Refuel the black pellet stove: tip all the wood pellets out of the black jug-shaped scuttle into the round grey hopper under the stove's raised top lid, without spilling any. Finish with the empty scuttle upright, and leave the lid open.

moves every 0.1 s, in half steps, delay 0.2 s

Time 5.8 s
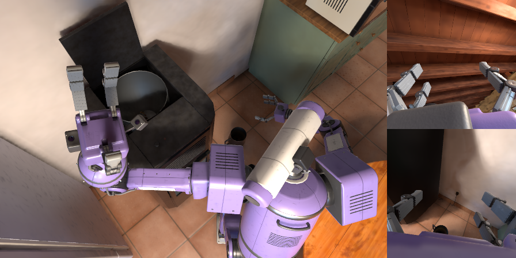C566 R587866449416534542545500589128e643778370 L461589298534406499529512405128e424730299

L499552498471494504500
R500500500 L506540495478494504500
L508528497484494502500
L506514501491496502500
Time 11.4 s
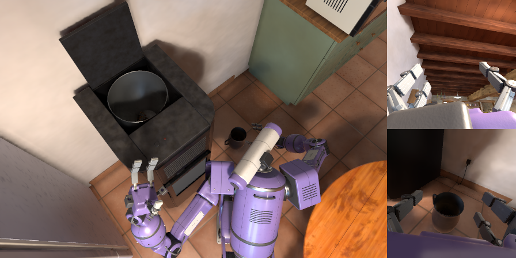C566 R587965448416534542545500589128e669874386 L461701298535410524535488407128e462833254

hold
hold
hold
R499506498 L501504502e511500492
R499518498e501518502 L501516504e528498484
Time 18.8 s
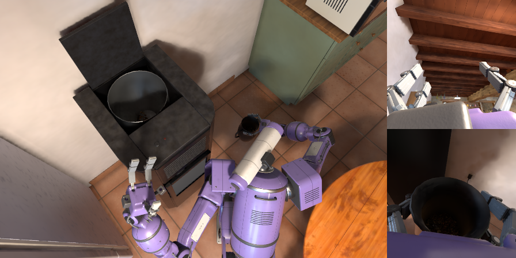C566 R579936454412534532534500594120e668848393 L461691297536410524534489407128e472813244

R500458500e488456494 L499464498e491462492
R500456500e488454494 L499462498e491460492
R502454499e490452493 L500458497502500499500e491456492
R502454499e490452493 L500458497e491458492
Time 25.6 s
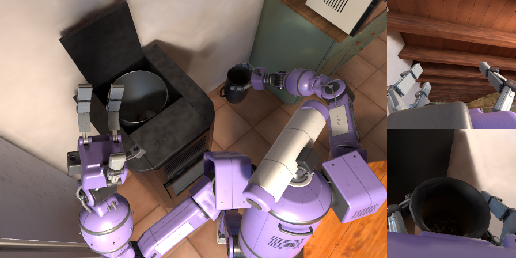C566 R539803463412536531533500594120e631726389 L460596298536410524534489407128e444726242

R457412452498508501500
R475406446501506504500
R495398454502508506500
R512390469503510508500
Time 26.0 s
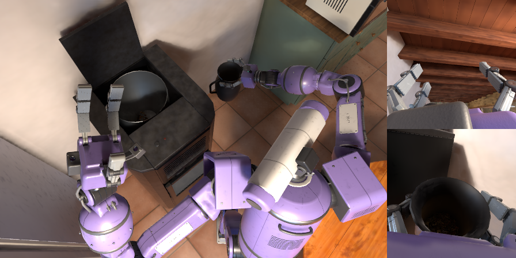C566 R527785455415537538541499591120e642723386 L460596298536410524534489407128e444726242

R511382484503510508500e548524477
R501380494501510504500e520484493
R490378500500508503500e502460503
R483380500500506503500e493448508
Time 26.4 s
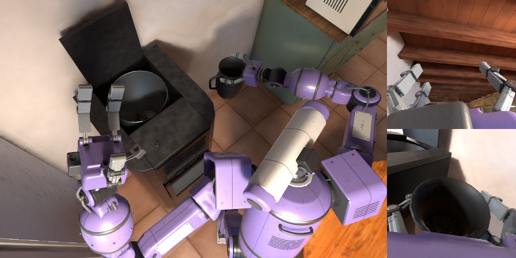C566 R530766449418535545548498588120e653730381 L461596298536410524534489407128e444726242

R479386496500504503500e487442512
R475386494e481436512
R467390490e476430511
R458392487501498502500e468430511
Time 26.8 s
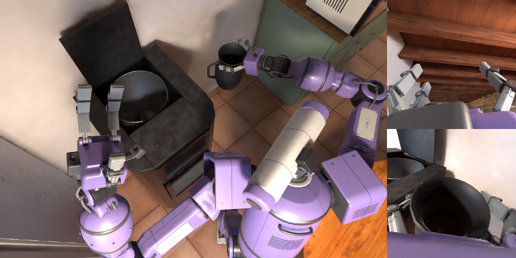C566 R526739448420535549552500585120e652716383 L461597298536410524534488407128e444726242

R450402480500496500500e461436512
R441408474500492500500e451442512
R432414469501488502500e446446511
R424430465503486500500e441458512
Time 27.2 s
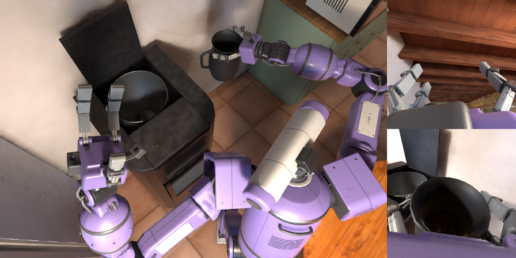C566 R516718445419535547550500587119e643702385 L460596298536410524534489407128e444726242

R416446461504482499500e431472514
R417460462501482502500e432484513
R434476469495486504500e447494510
R462490479492492503500
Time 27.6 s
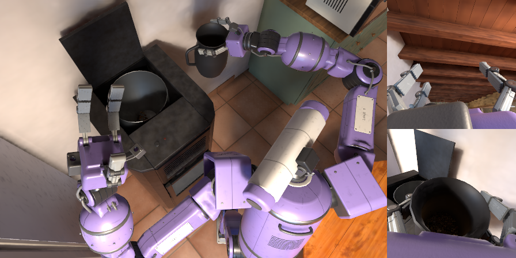C566 R498705437414535537539498592119e629696388 L460596298536410524534489407128e444726242

R487492490
hold
R504496499
hold
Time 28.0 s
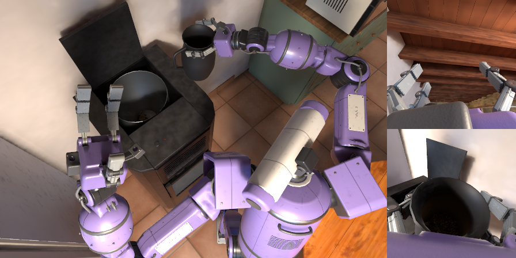C566 R490703434411534531534502594119e625696389 L460596298536410524534489407128e444726242

hold
hold
R504496495499500498500
hold
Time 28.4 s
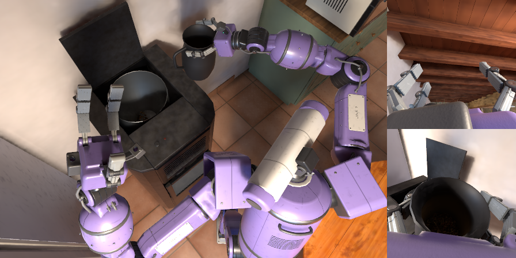C566 R491704434411534531534502594119e625696389 L460596298536410524534489407128e444726242

hold
hold
R490496493491498502500
R478498487484498505500
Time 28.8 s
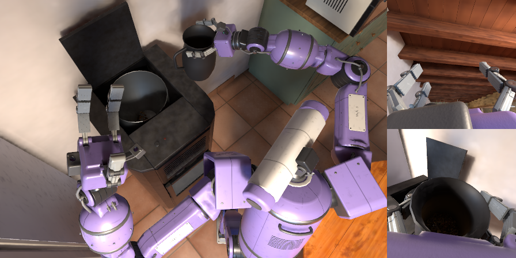C566 R491704434412535531534502594119e625696389 L460596298536410524534489407128e444726242

R462500476474496509500
R454502472470496510500
R450502470466494511500
R451502472466494511500
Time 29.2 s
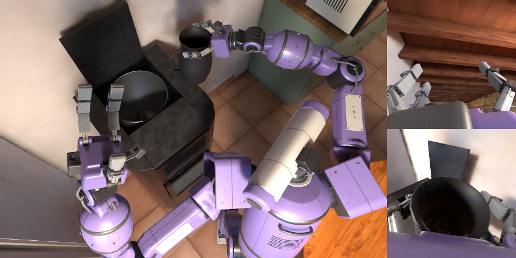C566 R485705431409535524531517594119e618700390 L461596298536410524534489407128e444726242

R453506470466496511500
R451508472466496511500
R451510472464496509500
R450512473463496510500
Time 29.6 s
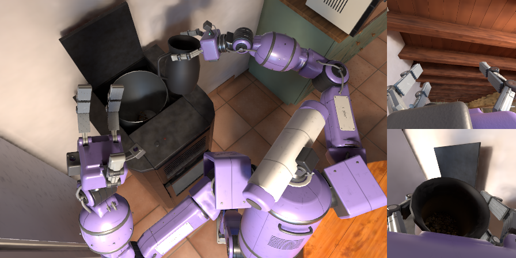C566 R475706425406532513526539588119e611705391 L460596298536410524534488407128e444726242

R450514473463498510500
R451518474463498510500
R451518474463498510500
R451520474460500510500
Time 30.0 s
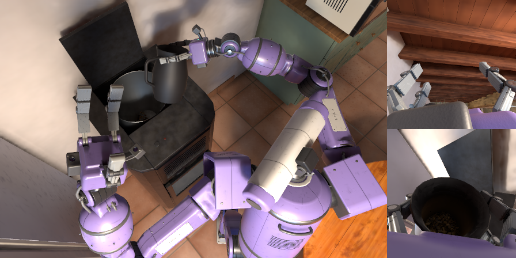C566 R462711419404526502519564574119e598715391 L460596298536410524534488407128e444726242

R450520473460500510500
R451522472460500510500
R454524472462502509500
R454522472460504507500
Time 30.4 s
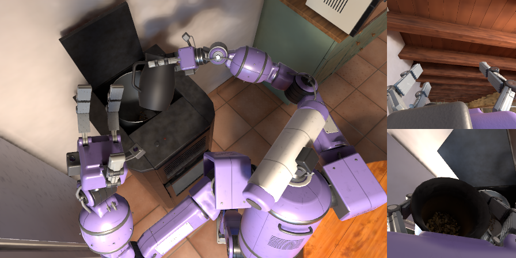C566 R450716414402519495513583555119e587723388 L460596298536410524534489407128e444726242

R454522472459504508500
R454522472459504508500
R455522474460504507500
R455522474460504507500
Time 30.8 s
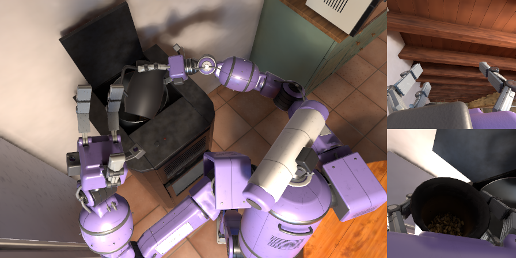C566 R439722408401511494509595531119e579730384 L460596298536410524534489407128e444726242

R459520476458506507500
R462518479459506506500
R471512484462506506500
R477510490465506506500
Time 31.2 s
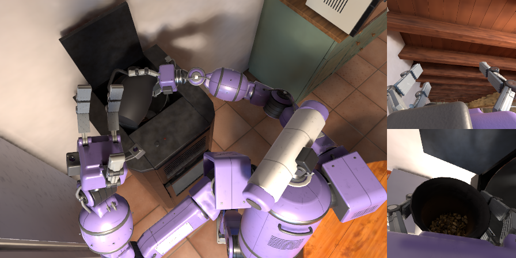C566 R430728403400506495506600508119e572734381 L460596298536410524534488407128e444726242

R488504497468506507500
R494498502469506506500
R500492510472506506500
R504490512475506506500
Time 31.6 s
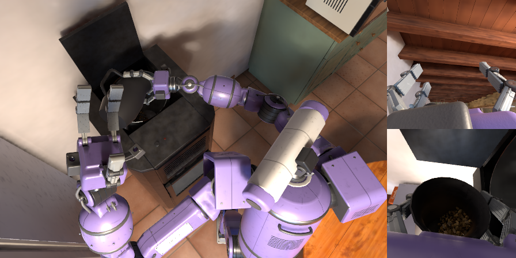C566 R424731401400501500501598482119e567737377 L460596298536410524534489407128e444726242

R505492514475506506500
R506490515475506506500
R506490515475506506500
R505490514475506506500
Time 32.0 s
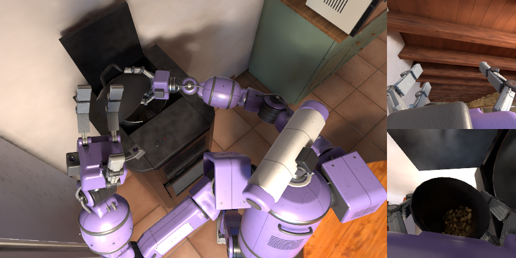C566 R425730404400498505497595469119e567737378 L460596298536410524534489407128e444726242

R503492510475504506500
R501494512476504508500
R501494512476506508500
R503492510476506508500
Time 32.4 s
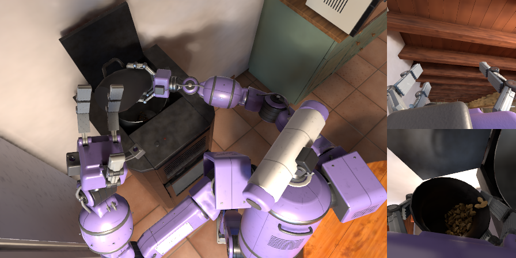C566 R425729407401496509492589455119e568736378 L460596298536410524534489407128e444726242

R504490509476506508500
R503490510477504510500
R502486509477504510500
R503486508477504510500
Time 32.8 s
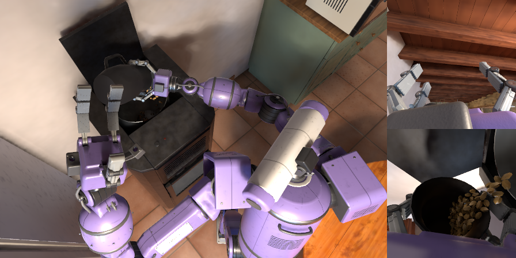C566 R426728410402492516484579441119e568738377 L460596298536410524534489407128e444726242

R504484509480504510500
R506484511480504510500
R506482511479504508500
R507482510479504508500
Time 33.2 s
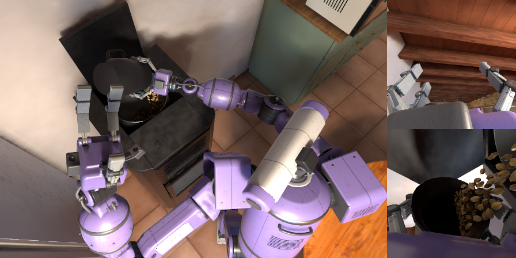C566 R426726412403489519478569431119e567739377 L460596298536410524534489407128e444726242

R506486508482502509500
R504488505488500507500
R502492503494500505500
hold
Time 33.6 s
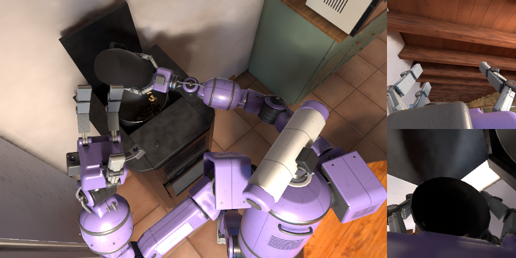C566 R427723414404486524473557422119e568739377 L460596298536410524534489407128e444726242

hold
hold
hold
hold
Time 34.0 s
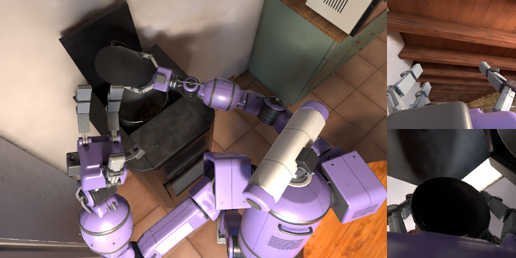C566 R427723415404485524472555421119e568740377 L460596298536410524534489407128e444726242

hold
R501496494507500500500
R499496488515498496500
R500496483522496493500
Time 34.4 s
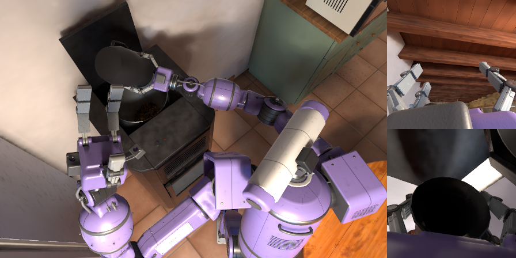C566 R427723415404485524472555421119e568740377 L460596298536410524534489407128e444726242

R500496480530494493500
R504498479532492493500
R507498480531492494500
R511494482529494496500
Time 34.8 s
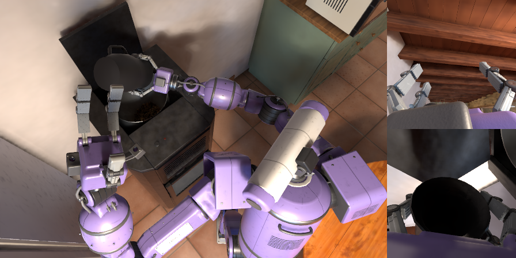C566 R427723412403486519477570432119e568739377 L460596298536410524534489407128e444726242

R516490478529494496500
R520488477530492497500
R526486478532492499500
R527486480532494499500
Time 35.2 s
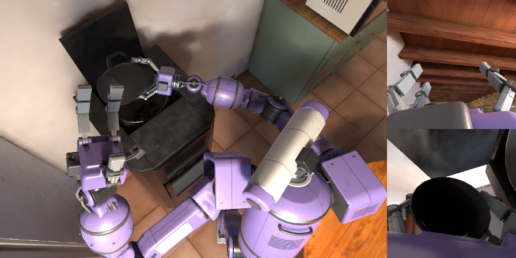C566 R430722407401488508485588455119e573740379 L460596298536410524534489407128e444726242

R527484480530494497500
R527484480529494498500
R528484481529494498500e526504508
R530486483530494497500e526502508
